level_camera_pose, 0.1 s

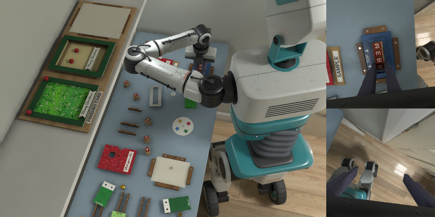R 532 1043 967, 0 100 0, 99 0 16, 128. L 96 1280 958, 0 100 0, 97 0 -24, 21. Base. Camera 1313, -5 86 51, 100 6 0
R633761492500600500599500516128 L524820489500600500597500476021 B500500500

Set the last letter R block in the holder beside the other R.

L524820489500600500597500476034
